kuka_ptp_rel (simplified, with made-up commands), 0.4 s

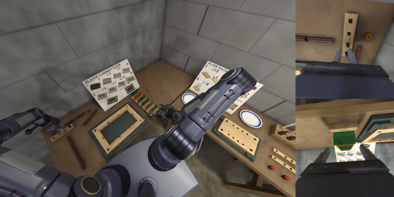R joints 73 41 21 144 -49 -42 -39, 352 -278 85, 78 25 -57, -30 95 0, 98. L joints 27 52 5 71 -28 52 -80, 544 413 50, 0 -1 -100, 96 30 0, 20. Torso joints 582. Base. Camera 38 -34 768, 52 -27 -81, -46 -89 0

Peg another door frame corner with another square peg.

L: PTP_REL {A1 0.30, A2 1.17, A3 0.10, A4 -2.49, A5 0.25, A6 1.13, A7 -0.63}
